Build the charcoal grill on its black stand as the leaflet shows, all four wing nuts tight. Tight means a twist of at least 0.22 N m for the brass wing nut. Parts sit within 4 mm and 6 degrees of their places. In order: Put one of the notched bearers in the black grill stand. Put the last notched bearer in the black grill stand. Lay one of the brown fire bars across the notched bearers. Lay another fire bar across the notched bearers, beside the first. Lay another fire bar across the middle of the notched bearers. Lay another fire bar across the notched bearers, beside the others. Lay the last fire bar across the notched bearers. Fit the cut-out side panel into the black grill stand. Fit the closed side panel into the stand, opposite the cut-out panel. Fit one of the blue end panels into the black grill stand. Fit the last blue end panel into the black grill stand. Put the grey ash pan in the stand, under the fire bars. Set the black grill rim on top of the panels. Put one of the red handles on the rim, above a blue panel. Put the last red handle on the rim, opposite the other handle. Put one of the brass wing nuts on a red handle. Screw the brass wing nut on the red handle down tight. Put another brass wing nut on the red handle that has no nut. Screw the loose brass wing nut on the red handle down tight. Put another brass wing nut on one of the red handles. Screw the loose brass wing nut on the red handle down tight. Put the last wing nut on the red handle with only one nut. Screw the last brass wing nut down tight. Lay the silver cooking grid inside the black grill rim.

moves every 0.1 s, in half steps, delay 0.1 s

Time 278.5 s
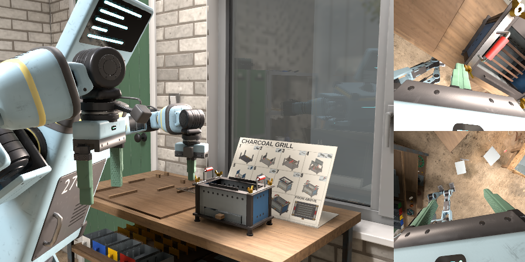C506 R455546417500600500480500402110e399516372 L494580596499600500595501468000e446532656

L553500477
L534500454e555500477
L501500444
L470498452
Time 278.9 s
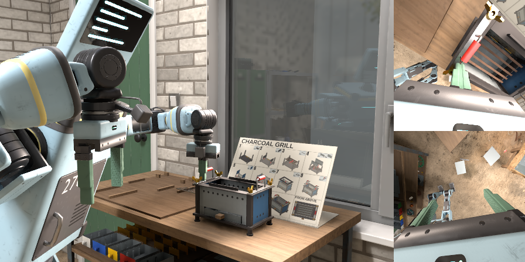C506 R455546418500600499480499402110e399516372 L504581593498600500595501468000e455533652

L447500473
L444500507
L454502536
L481502553
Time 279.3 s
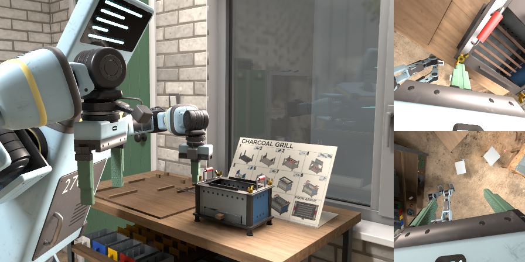C506 R455546417500600500480500402110e399516372 L496581588500600501595501468000e454532653

L513500555
L540500538
L558502511
L553502479
